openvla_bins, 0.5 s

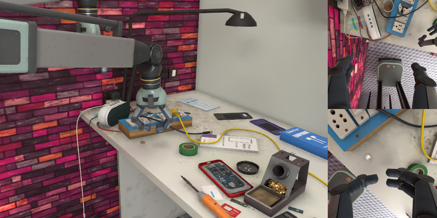R -32 69 947, 4 92 40, 100 -3 -4, 15, tips 0 -17 128, 12 15 129, -12 15 129. L -232 -137 977, -1 94 34, 68 25 -69, 126, tips 0 75 145, 12 -74 147, -12 -74 147. Camera 440, 1 -94 -34

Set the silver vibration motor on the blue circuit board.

110 144 151 125 117 126 42 128 128 128 128 128 128 128 128 128 128 128 128 128 128 128 255 128 128 128 128 128 128 128 128 128
